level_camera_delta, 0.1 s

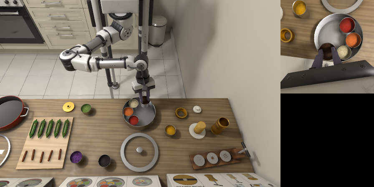R 42 791 490, 11 94 -33, -94 -1 -33, 27. Base. Camera 883, 2 83 56, 100 -2 0

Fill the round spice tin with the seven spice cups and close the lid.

R499522501500500500503 B500500500
